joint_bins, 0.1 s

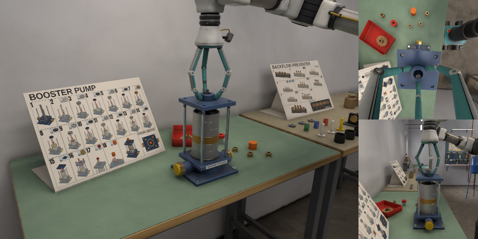R joints 110 -3 -86 89 106 -94 -55, 488 208 254, 0 0 -100, -85 53 0, 41, tips 0 -27 198, 23 14 199, -23 14 199. Torso joints 318. Camera -149 811 458, 75 -58 -31, -61 -79 1

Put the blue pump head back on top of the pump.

127 128 128 128 127 129 128 39 128 128 128 128 128 128 128 128 128 128
